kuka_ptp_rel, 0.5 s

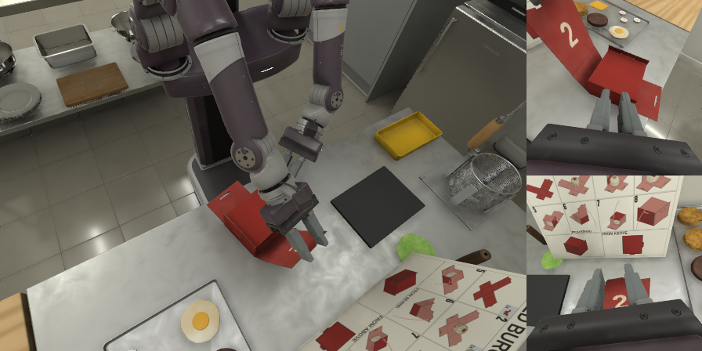R joints -5 27 32 81 142 14 29, 657 -105 176, 76 21 -62, 27 -96 1, 34. L joints -16 -1 83 67 -71 -36 -142, 472 -56 110, 41 -70 -59, -86 -51 0, 17. Torso joints 732. Base. Camera 744 -300 714, -43 29 -85, 47 88 6

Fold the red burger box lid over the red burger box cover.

R: PTP_REL {A1 3.79, A2 -20.82, A3 9.67, A4 21.85, A5 9.19, A6 9.71, A7 -12.96}
R: GRIP(31.4)
L: PTP_REL {A1 0.05, A2 0.37, A3 -0.01, A4 -0.28, A5 0.00, A6 -0.05, A7 -0.03}
SET_torso({t1 0.9})
